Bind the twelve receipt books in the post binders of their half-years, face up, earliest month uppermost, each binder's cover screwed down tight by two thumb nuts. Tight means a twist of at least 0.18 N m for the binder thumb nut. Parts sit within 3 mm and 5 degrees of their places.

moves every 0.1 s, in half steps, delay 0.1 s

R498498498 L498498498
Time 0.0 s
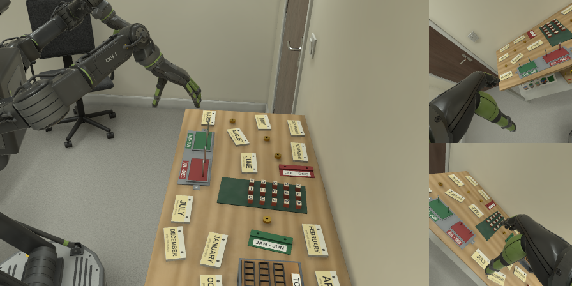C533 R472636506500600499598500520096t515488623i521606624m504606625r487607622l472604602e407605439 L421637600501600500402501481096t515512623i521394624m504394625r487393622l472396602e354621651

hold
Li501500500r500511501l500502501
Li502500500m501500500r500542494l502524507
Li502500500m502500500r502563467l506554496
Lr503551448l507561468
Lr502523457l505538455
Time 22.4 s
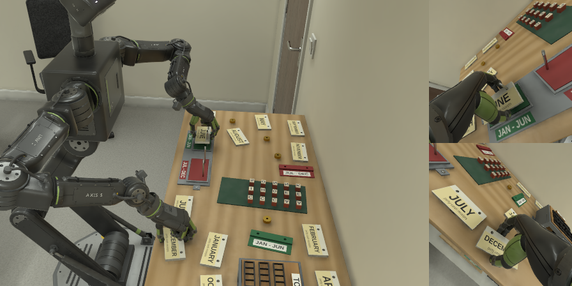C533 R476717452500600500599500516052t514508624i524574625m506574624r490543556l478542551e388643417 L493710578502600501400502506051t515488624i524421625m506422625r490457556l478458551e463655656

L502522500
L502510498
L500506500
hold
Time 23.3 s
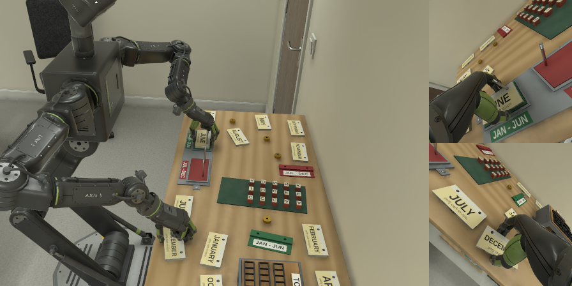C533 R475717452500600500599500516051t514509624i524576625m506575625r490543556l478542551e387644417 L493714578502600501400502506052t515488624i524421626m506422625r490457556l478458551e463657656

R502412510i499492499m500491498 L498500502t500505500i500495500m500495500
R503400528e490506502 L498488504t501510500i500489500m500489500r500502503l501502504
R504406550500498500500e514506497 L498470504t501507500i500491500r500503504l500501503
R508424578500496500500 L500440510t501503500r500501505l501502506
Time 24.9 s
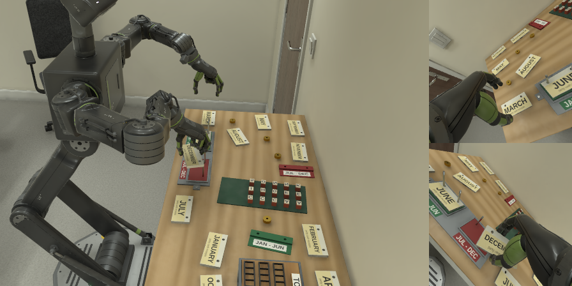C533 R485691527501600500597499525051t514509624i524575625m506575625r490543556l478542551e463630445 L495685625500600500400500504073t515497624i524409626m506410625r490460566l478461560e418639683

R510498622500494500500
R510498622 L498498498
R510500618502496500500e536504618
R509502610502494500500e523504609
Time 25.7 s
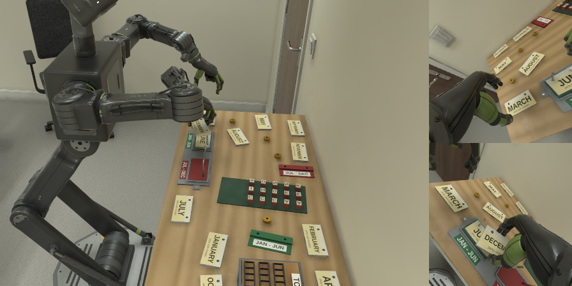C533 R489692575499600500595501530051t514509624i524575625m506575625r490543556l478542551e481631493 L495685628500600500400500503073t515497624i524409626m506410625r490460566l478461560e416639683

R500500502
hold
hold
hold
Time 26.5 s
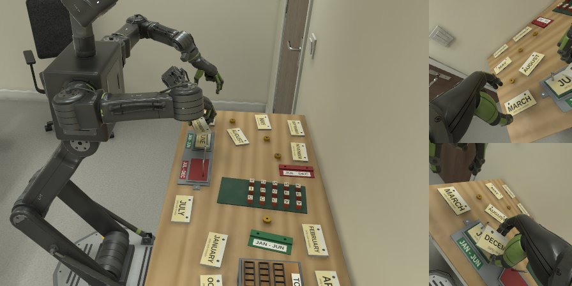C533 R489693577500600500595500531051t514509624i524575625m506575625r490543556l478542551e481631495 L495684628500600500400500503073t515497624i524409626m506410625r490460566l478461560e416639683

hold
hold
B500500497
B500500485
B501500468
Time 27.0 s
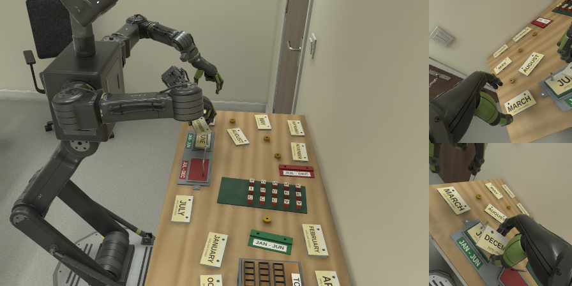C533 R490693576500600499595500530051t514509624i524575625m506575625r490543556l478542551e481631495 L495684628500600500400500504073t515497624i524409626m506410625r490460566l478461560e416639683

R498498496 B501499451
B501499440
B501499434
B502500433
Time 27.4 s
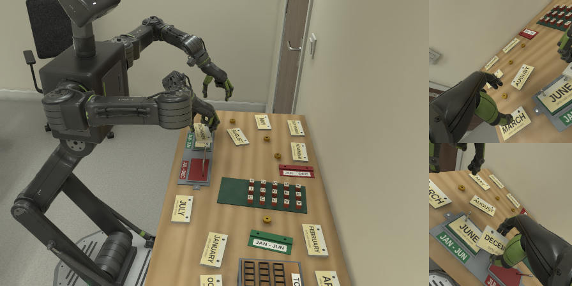C533 R493693561500600499599500516051t514509624i524575625m506575625r490543556l478542551e473631483 L506684611500600500402500519073t515497624i524409626m506410625r490460566l478461560e433639679

B502500437
B501500447
B500499462
B500499479
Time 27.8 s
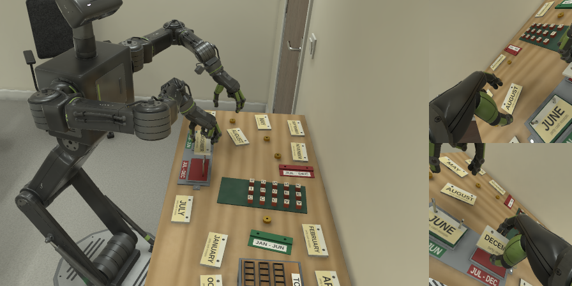C533 R494693543500600500600500498051t514509624i524575625m506575625r490543556l478542551e460631470 L515684590500600500407500536073t515497624i524409626m506410625r490460566l478461560e457639669

hold
hold
hold
L498498498
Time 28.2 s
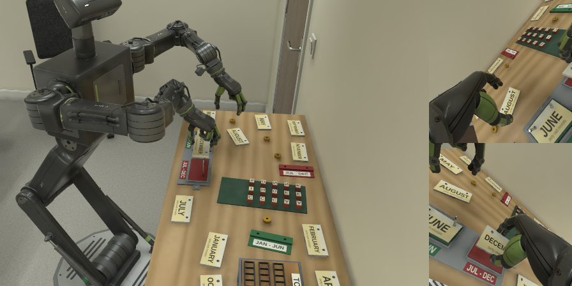C533 R493693541500600499600500496051t514509624i524575625m506575625r490543556l478542551e457631467 L516684588500600500407500538073t515497624i524409626m506410625r490460566l478461560e461639667

hold
hold
hold
hold
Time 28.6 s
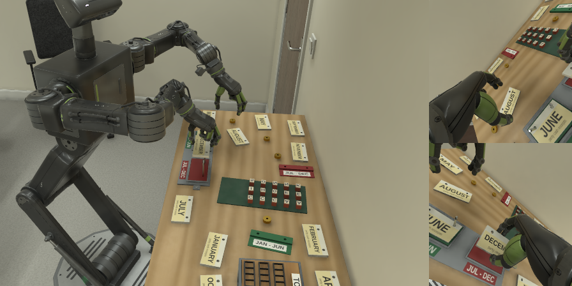C533 R493693541500600499600500496051t514509624i524575625m506575625r490543556l478542551e457631467 L516684587500600500407500538073t515497624i524409626m506410625r490460566l478461560e461639667

hold
R494502490
R489508483498500498500
R487510479496502498500
R487510481496502498500
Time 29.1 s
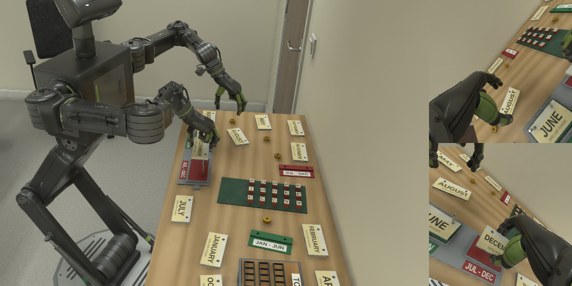C533 R492694539501600498600499496051t514509624i524575625m506575625r490543556l478542551e457632466 L516684588500600500407500538073t515497624i524409626m506410625r490460566l478461560e461639667

R491514488
R496516494
R498510498
hold
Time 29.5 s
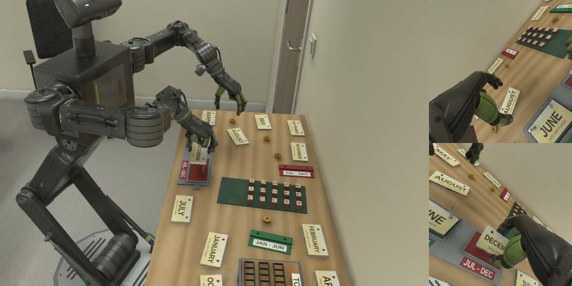C533 R491697537501600497600499495051t514509624i524575625m506575625r490543556l478542551e456633464 L516684587500600500407500538073t515497624i524409626m506410625r490460566l478461560e461639667

hold
hold
R498510500
R498524500
R498540498
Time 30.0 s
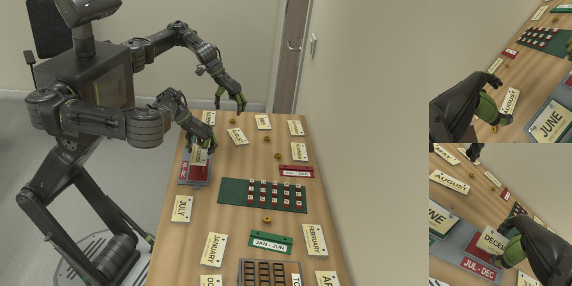C533 R491699537501600497600499495051t514509624i524575625m506575625r490543556l478542551e456634465 L516684588500600500407500538073t515497624i524409626m506410625r490460566l478461560e461639667

R496550498e504526510
R496554498
R496550500
R498536498
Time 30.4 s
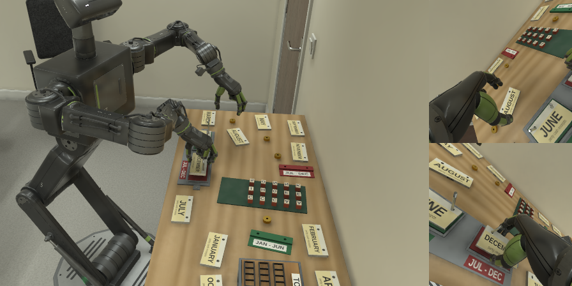C533 R491710537501600497600499495051t514509624i524575625m506575625r490543556l478542551e457640466 L516684588500600500407500538073t515497624i524409626m506410625r490460566l478461560e461639667

R498520498
R498508498
R496506498
hold
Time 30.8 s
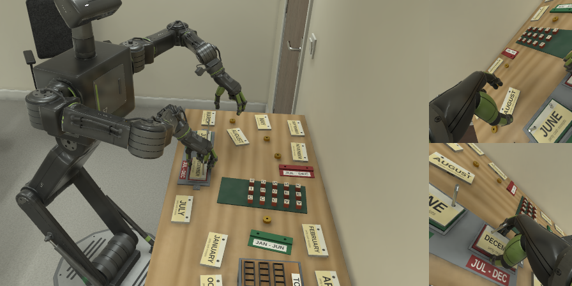C533 R492714537501600497600498495051t514509624i524575625m506575625r490543556l478542551e457644466 L516684587500600500407500538073t515497624i524409626m506410625r490460566l478461560e461639667

hold
R496504498t500509500i500497500m500496499 L512500493500498500500
Rt500501500i500501500m500500501 L529500487500496500500
R496502498t500498500i500502500m500502500 L557502475500492500500
R496500498t500496500i500504500m500504500 L580506464500488500500
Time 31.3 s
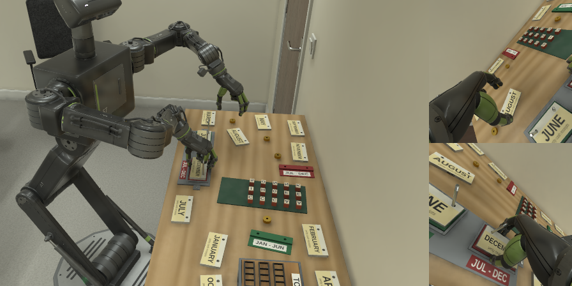C533 R492714537502600497600498495052t514508624i523575625m506575625r490543556l478542551e457644466 L519684586500600500407500537073t515497624i524409626m506410625r490460566l478461560e464640665

R498488498t501491500i500514501m500515500r500499502l500499502 L596508457500486500500
R498472496i500517500m500517500r501497503l501498505 L604508455502486498500
R496442490t501498500i500512500m500511500r500499505l500498505e498460490 L606506453502486498500e571506430
R493418480500502500500t501503501i500503500m500502500r500499503l501497506e491444480 L606506453500486498500e566502423
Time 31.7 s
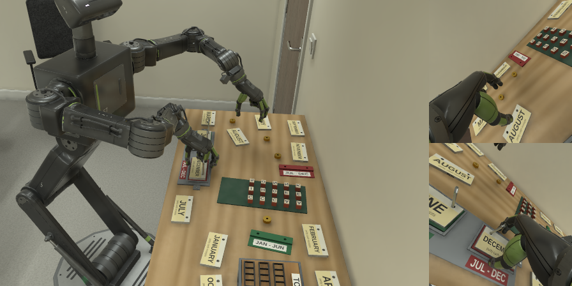C533 R492711537501600497600499495073t514500624i523588626m506588625r490542558l478541553e457642466 L539687578499600500404499528073t515497624i524409626m506410625r490460566l478461560e480642653

R488410461500506500500t500504500i500499500r500500502l501498505e480442463 L608506455500484496500e560502417
R483418441500508500500r500500502l501500502e469450445 L606510455500484496500
R478436417502510500500t500501500r500500502l500501501e454462428 L600516457500486498500
R473456399502514500500r500500502e442472417 L590528462500488498500
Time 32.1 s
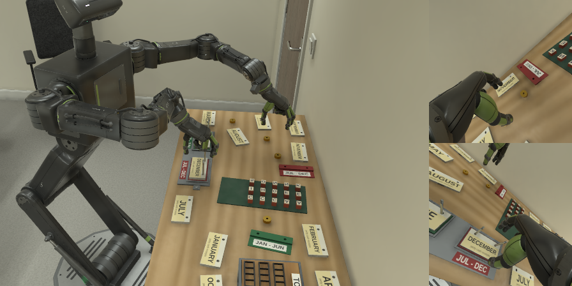C533 R490694529501600497600498492073t515503624i523591625m506591625r490541562l479538559e453631458 L562689569499600500401499517073t515497624i524409626m506410625r490460566l478461560e493642635

R468474387502516502500r500500502e430488411 L575544468500490498500
R468484385500514502500r500500502e420494410 L557556475500492496500
R468488383500514502500r500500502e408496412 L535564486500494496500
R468488383500516500500e400500421 L518564493
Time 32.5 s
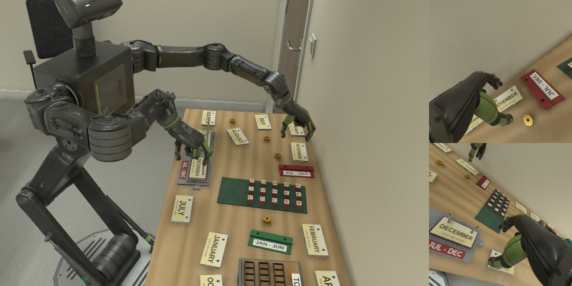C533 R484688506501600498598499481072t515503624i523591625m506590625r490541564l478539560e438627439 L579698561499600500400499510073t515497624i524409626m506410625r490460566l478461560e500646618

R468488383502516500500e390502429 L506554498500498498500
R470488385502516500500 L500536500
R471488391500514502500 L498516500
R473490401500512502500 L498506500
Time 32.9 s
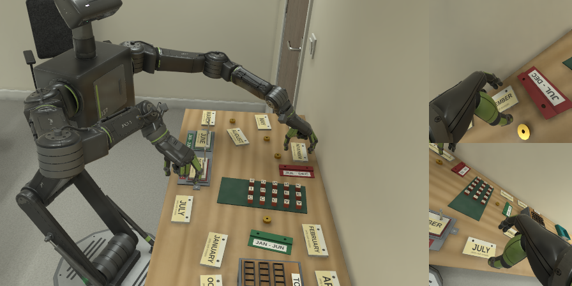C533 R477686481501600500595499470072t515503624i523591625m506590625r490541565l478539560e415627423 L582710560500600500400500508073t515497624i524409626m506410625r490460566l478461560e500651614

R480492427500510500500
R488494455500508500500
R495496480
hold
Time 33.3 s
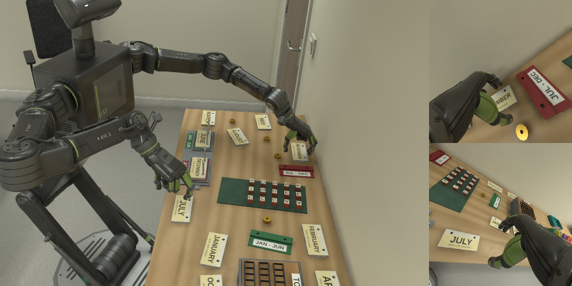C533 R473684465500600500593500463072t515503624i523591625m506590625r490541565l478539560e398630417 L582711560500600500400500508073t515497624i524409626m506410625r490460566l478461560e500652614

hold
hold
hold
R496498500
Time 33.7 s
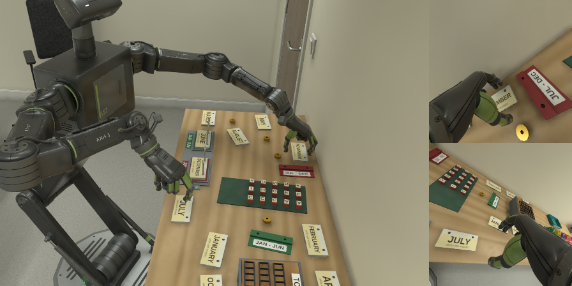C533 R473684464500600500593500463072t515503624i523591625m506590625r490541565l478539560e397630417 L582711560500600500400500508073t515497624i524409626m506410625r490460566l478461560e500652614

L498496502
R498498500
L498496502
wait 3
L502502510
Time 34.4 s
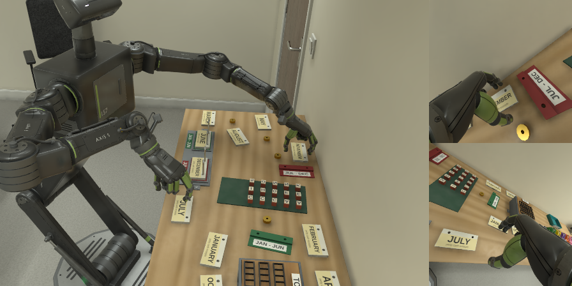C533 R473684464500600500593500463072t515503624i523591625m506590625r490541565l478539560e397630417 L582711560500600500400500508073t515497624i524409626m506410625r490460566l478461560e500652614

L507510520
L509520522
L507524518
L502524510
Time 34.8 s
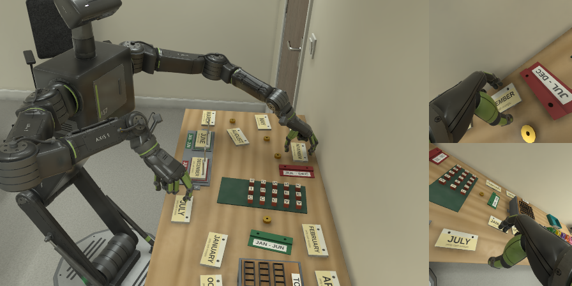C533 R473684464500600500593500463072t515503624i523591625m506590625r490541565l478539560e397630417 L584714564500600500400500508073t515497624i524409626m506410625r490460566l478461560e500653614

L498520502
L498510500
L496504500m500499501
hold
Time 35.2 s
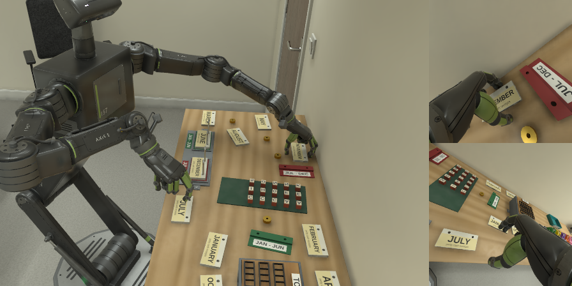C533 R473684464500600500593500463072t515503624i523591625m506590625r490541565l478539560e397630417 L584717564501600500400501508072t515497624i524410626m506410625r490460566l478461560e500655614

hold
Lt500487500i500511499m501512500
L496502500i500511500
Lt500488500i500511500m500512500
L498504502t501497500i500502500m499500500
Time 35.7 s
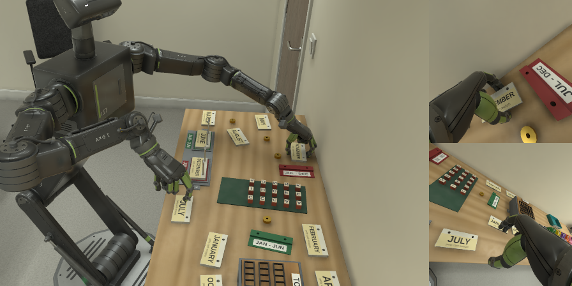C533 R473684464500600500593500463072t515503624i523591625m506590625r490541565l478539560e397630417 L584717564501600500400501508055t514489624i524419625m507419625r490460566l478461560e500655614

L498504502t501492500i500503500m500502500r500500498l501499498
L496502502t501486499i499505500m500504499r500500497
Lt501485499m500505499l501500497
L498498502t501485498i499508499m500508499r500500497l501500497
